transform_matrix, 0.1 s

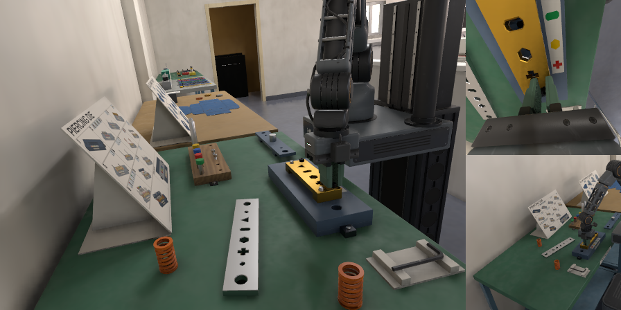R 301 326 76, 0 0 -100, -100 1 0, 12. Base. Camera 592 870 371, -14 -93 -34, -98 19 -11
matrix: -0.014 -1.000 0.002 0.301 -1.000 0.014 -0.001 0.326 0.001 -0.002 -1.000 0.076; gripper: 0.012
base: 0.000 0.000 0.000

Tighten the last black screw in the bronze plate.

matrix: -0.497 -0.868 0.002 0.297 -0.868 0.497 -0.002 0.328 0.001 -0.003 -1.000 0.076; gripper: 0.000
